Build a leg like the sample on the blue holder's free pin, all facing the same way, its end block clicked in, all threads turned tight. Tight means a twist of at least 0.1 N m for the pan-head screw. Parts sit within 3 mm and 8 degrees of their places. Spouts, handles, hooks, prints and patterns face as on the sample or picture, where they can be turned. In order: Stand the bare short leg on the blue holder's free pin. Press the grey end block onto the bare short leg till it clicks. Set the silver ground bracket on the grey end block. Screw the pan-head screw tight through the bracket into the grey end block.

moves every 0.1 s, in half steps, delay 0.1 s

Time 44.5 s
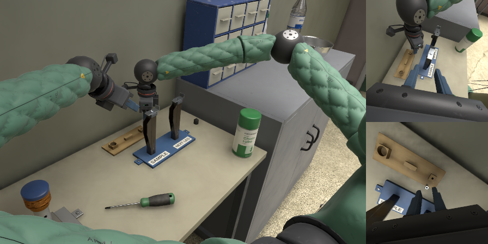C533 R474659481499600500493500600026e598576492 L468613436541569560583500444038e434557278

R502498500
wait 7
L504496499
hold
hold
R504510499
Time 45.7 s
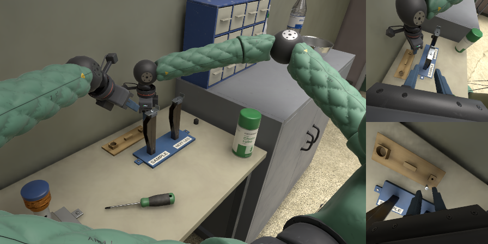C533 R474659481500600501493499600026e598576492 L468613436541569560583500444038e434557278

R504522497498500500500
R504524497
R502518500
R502510500
R504504499
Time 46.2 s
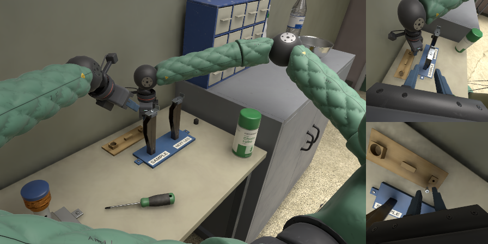C533 R474664481500600500493500600026e597579493 L468613436541569560583500444038e434557278

hold
hold
R502496500500500500474
hold
hold
hold
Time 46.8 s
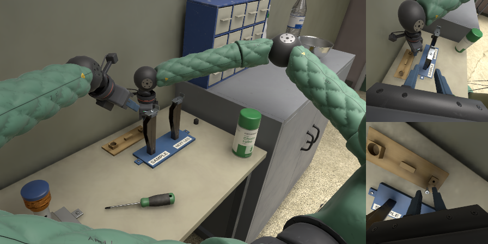C533 R474665480500600500493500600011e597579493 L468613436541569560583500444038e434557278

hold
hold
hold
hold
R502482500
R504462499
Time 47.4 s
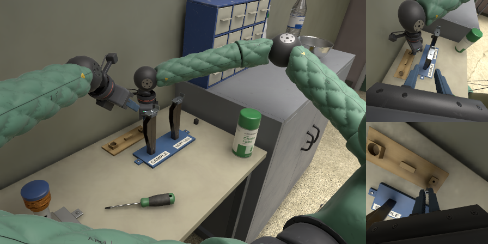C533 R474665480500600500493500600009e597579493 L468613436541569560583500444038e434557278

R510440498
R520424496e509470492 L504496499
R532408496
R542400495
R548398494
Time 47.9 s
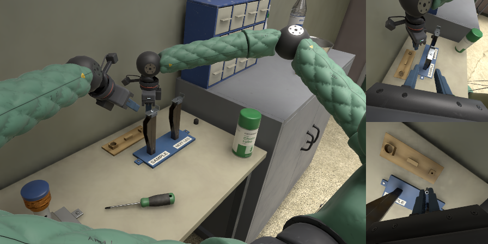C533 R479646480500600500493500600009e605568492 L468613436541569560583500444038e434557278

R552396493
R557404490e542458494
R562410491
R567434490
R567462490
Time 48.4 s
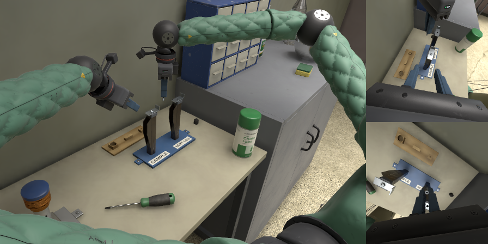C533 R493620478499600500493500600009e622556491 L468613436541569560583500444038e434557278

R552488493
R528502496
R514506497
R506502499
hold
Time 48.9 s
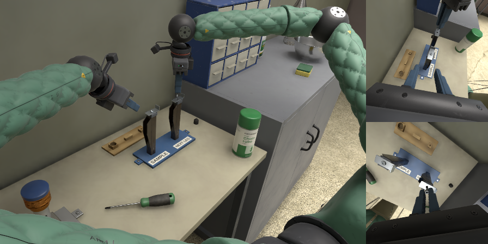C533 R503619477500600500493500600009e629555492 L468613436541569560583500444038e434557278

hold
hold
R504498499
hold
hold
hold
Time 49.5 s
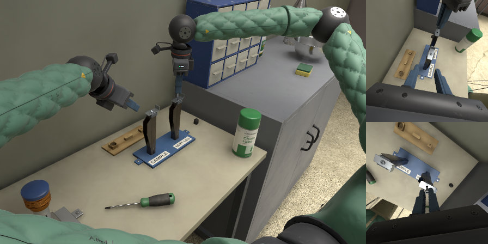C533 R503619477500600500493500600009e629555493 L468613436541569560583500444038e434557278

R504502497
R504508497
R502510500
R502510500
R504506499
R504504499
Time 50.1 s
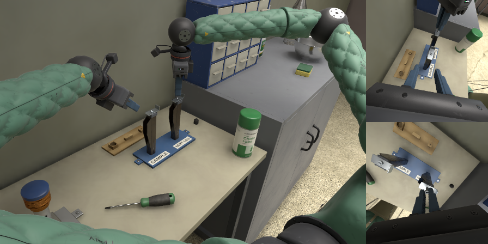C533 R503622476500600500493500600009e629556493 L468613436541569560583500444038e434557278

hold
hold
hold
R502504500
R502512500
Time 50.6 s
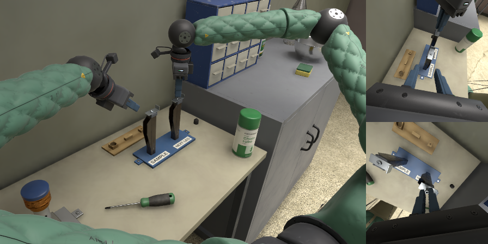C533 R503622476500600500493500600009e628557493 L468613436541569560583500444038e434557278

R504512499
R504506499
hold
hold
hold
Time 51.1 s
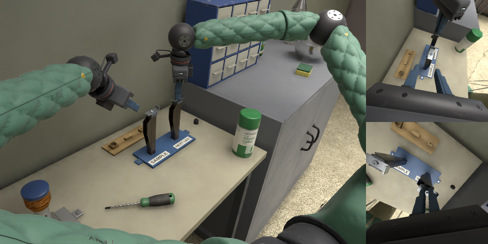C533 R503625476500600500493500600009e628558494 L468613436541569560583500444038e434557278

R502498500502546500500e485484489
R502498500502592500500
R504496497502608500500e485460475
R504496499500610500500
R502496500500610500500e482460471
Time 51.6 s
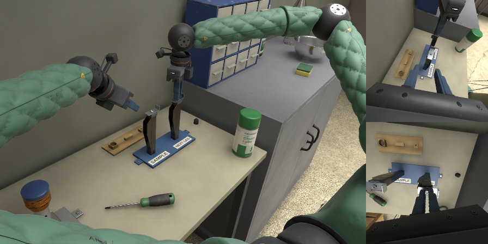C533 R503625476500600500554500584009e628549489 L468613436541569560583500444038e434557278

R502496500500612500500
R504496499502610500500
R504496499502610500500e476458462
R504496499500610500500
R504496499500610498500
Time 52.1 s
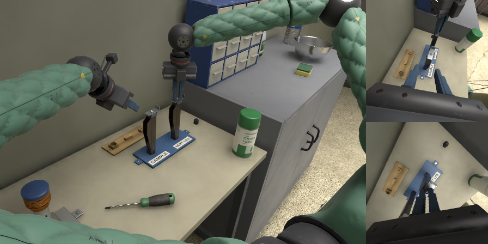C533 R503625476500600500600500495009e626535478 L468613436541569560583500444038e434557279

R504496499500610498500e466456454
R502496500500602500510
R504496499500564500507
R504496499500522498500
hold
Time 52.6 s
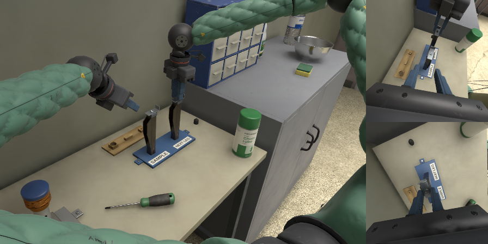C533 R503625476500600500565500424016e622526469 L468613436541569560583500444038e434557279

R502498500500500500500
hold
hold
hold
hold
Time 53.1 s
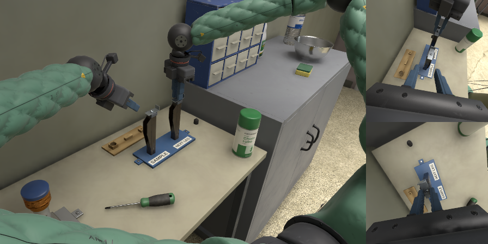C533 R503625476500600500565500424016e622526469 L468613436541569560583500444038e434557279

R504498501500456500500
R504498501500412500500
R504500501498398500500
R502498500500394500500e500558549
R502496500500396500500
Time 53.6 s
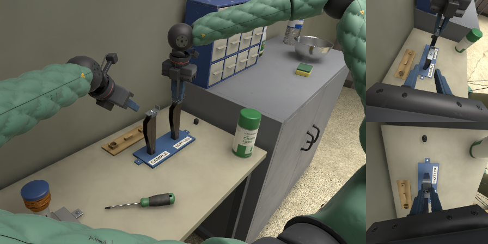C533 R503625477500600500597499476016e625536479 L468613437541569560583500444038e434557279

R502496498500394500500e496554540
R504498499500396500500
R504498497500394500500
R504498499498396500500e495554534
R502498500498396500500
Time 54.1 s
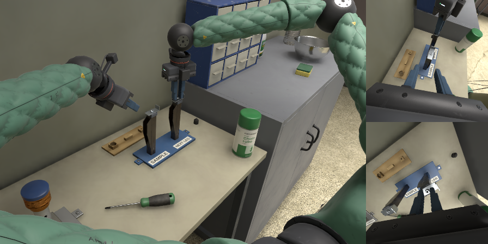C533 R503625476501600500572499569016e627549488 L468613436541569560583500444038e434557279

R502498500500396500500
R504498499500396500500e491548526
R504498499500396500500
R502498500500396500500e490544520
R502498500498394500500
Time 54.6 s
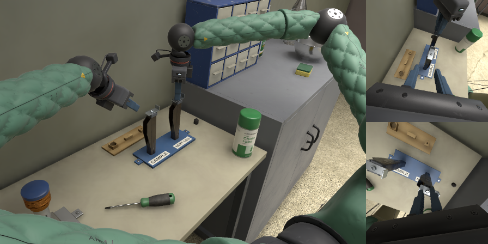C533 R503625476500600501482500598016e628560495 L468613436541569560583500444038e434557278

R502496500498394500500e490546520
R504498499500396500500
R504498499500394500500e487542517
R502498500500396500500
R502498500500394500500e486540513
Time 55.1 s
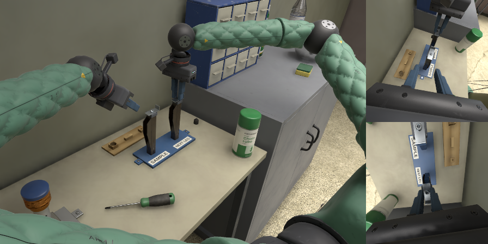C533 R503625477500600500407500538016e627570499 L468613436541569560583500444038e434557278

R504498497500396500500
R504498499500396500500e488536511
R502496500498396500500
R502498500500396500500
R504498499500396500500e485532507
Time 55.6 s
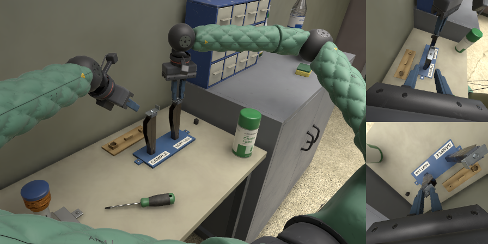C533 R503625477500600500418500443016e626579502 L468613436541569560583500444038e434557278

R504498499500404500500
R504496499500438500500
hold
hold
R502498500500500500484
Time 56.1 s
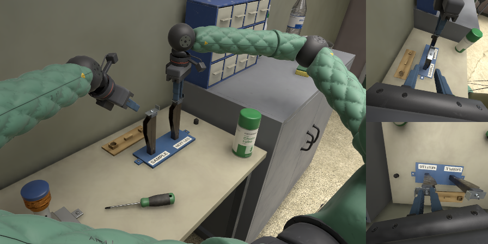C533 R503625477500600500462500408016e626582503 L468613436541569560583500444038e434557278

hold
hold
hold
hold
hold
R504496499500548500500
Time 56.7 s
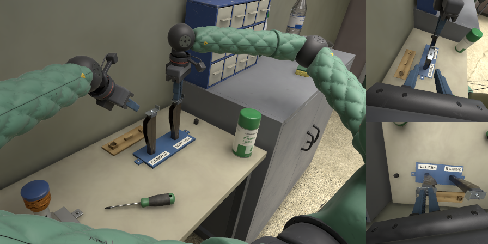C533 R503625477500600500462500407009e626582503 L468613436541569560583500444038e434557278

R504498499500594500500e494480493
R504498497500610500500
R504496497500610500500
R502498500500610500500e494474489
R502498500500612500500
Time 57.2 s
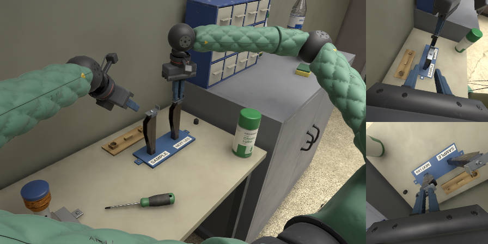C533 R503625476500600500405500468009e627574501 L468613436541569560583500444038e434557278

R502498500500612500500
R504498499500612500500e491472487
R504498499500612500500
R504496497502608500500
R502498500502610500500e489470484
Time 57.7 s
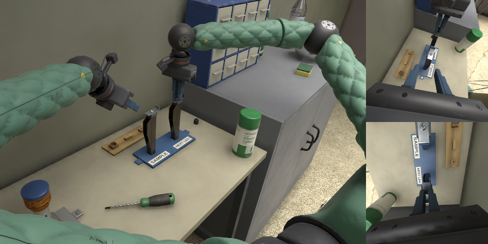C533 R503626477500600500426500567009e628565497 L468613436541569560583500444038e434557278

R502498500500610500500
R504498499500610500500e488466482
R504498499500610500500
R504498499500610500500e487464478
R504498499500610500500
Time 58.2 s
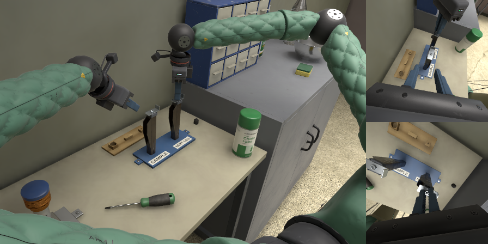C533 R503626477500600500520500598009e628554492 L468613436541569560583500444038e434557279

R504498499500612500500
R504498499500610500500e480462471
R504498499500610500500
R502498498500610500500
R502498498500608500500e474460464
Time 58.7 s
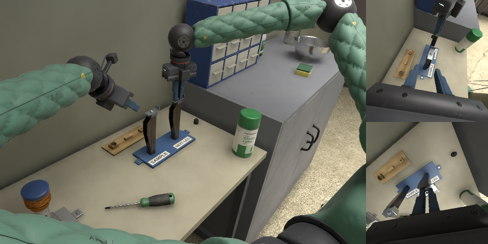C533 R503626477500600500595500532009e626541483 L468613436541569560583500444038e434557279

R504498499500612500500
R504498499500612500500
R504498499500608500500
R504498499500608500500e466458452
R502498500500604500510
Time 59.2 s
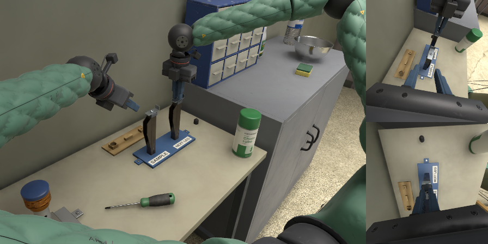C533 R503626477500600500575500433009e623527470 L468613436541569560583500444038e434557279

R502498498500562500508
R504498499500522500500
hold
hold
hold
